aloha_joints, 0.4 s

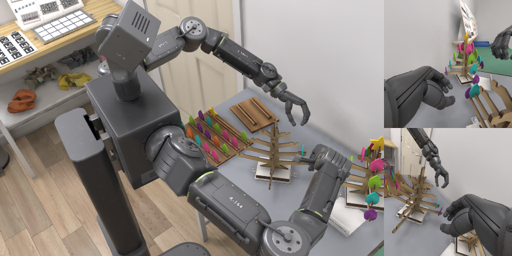R joints 49 79 -59 113 104 -43 -10, 459 -257 210, -10 31 -94, 81 58 11, 14, tips 12 28 104, 18 55 105, 4 55 105, -10 61 102, -23 63 92. L joints 93 17 -126 73 9 19 130, 570 -65 173, -29 -56 -78, -78 61 -14, 14, tips 10 -28 104, 18 -55 105, 3 -54 105, -10 -61 102, -23 -63 92. Torso joints 844. Base. Camera -123 -820 1139, 27 68 -69, 87 -48 -13
[1.619, 0.296, -2.200, 1.277, 0.152, 0.330, 2.274, 0.17, 0.010, -0.028, 0.104, 0.018, -0.055, 0.105, 0.003, -0.054, 0.105, -0.010, -0.061, 0.102, -0.023, -0.063, 0.092, 0.854, 1.377, -1.033, 1.969, 1.824, -0.744, -0.181, 0.18, 0.012, 0.028, 0.104, 0.018, 0.055, 0.105, 0.004, 0.055, 0.105, -0.010, 0.061, 0.102, -0.023, 0.063, 0.092, 0.844, 0.000, 0.000, 0.000]

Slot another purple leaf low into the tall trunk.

[1.768, 0.523, -2.338, 1.423, 0.073, 0.355, 2.221, 0.17, 0.010, -0.028, 0.104, 0.018, -0.055, 0.105, 0.003, -0.054, 0.105, -0.010, -0.062, 0.102, -0.023, -0.064, 0.092, 1.036, 1.160, -1.004, 2.050, 1.521, -0.859, 0.410, 0.18, 0.012, 0.028, 0.104, 0.017, 0.055, 0.105, 0.004, 0.055, 0.105, -0.010, 0.061, 0.102, -0.023, 0.063, 0.092, 0.844, 0.000, 0.000, 0.000]
